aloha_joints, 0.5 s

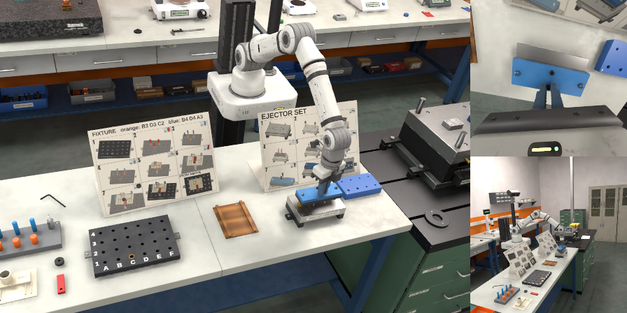R joints -4 50 77 0 53 166, 708 49 122, 0 0 -100, -31 95 0, 9. Torso joints 562. Base. Camera 1645 -670 1150, -72 29 -63, 32 95 8
[-0.075, 0.876, 1.345, 0.001, 0.919, 2.898, 0.08, 0.562, 0.000, 0.000, 0.000]

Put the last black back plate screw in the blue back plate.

[-0.075, 0.876, 1.344, 0.001, 0.921, 2.900, 0.21, 0.562, 0.000, 0.000, 0.001]
